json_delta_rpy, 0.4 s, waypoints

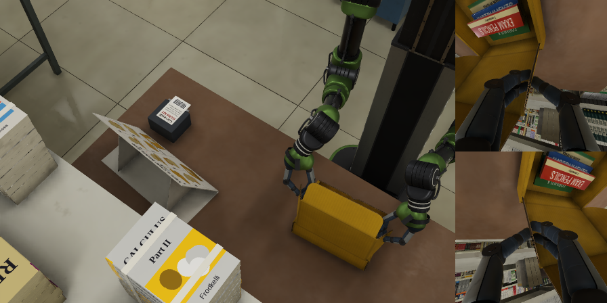R 527 -143 219, 41 33 -85, -38 91 17, 0, tips 0 -7 143, 12 5 145, -12 8 146. L 528 142 219, 42 -33 -85, 38 91 -17, 0, tips 0 6 144, 12 -6 146, -12 -8 146. Base. Camera 1279 115 1730, -43 -30 -85, -53 85 -3

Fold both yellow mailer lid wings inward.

{"right": {"position": {"x": -23.4, "y": 24.4, "z": -9.4}, "rotation": {"roll": 8.8, "pitch": -3.7, "yaw": -15.5}, "thumb": {"thumb_x": 0.0, "thumb_y": 27.5, "thumb_z": -18.0}, "index": {"index_x": 0.0, "index_y": -24.0, "index_z": -13.7}, "middle": {"middle_x": 0.0, "middle_y": -26.6, "middle_z": -15.0}}, "left": {"position": {"x": -23.8, "y": -25.3, "z": -9.3}, "rotation": {"roll": -8.9, "pitch": -3.6, "yaw": 15.1}, "thumb": {"thumb_x": 0.0, "thumb_y": -28.2, "thumb_z": -18.7}, "index": {"index_x": 0.0, "index_y": 24.1, "index_z": -13.8}, "middle": {"middle_x": 0.0, "middle_y": 25.8, "middle_z": -14.9}}, "base": {"forward": -0.1, "left": 0.0, "turn_left": 0.0}}
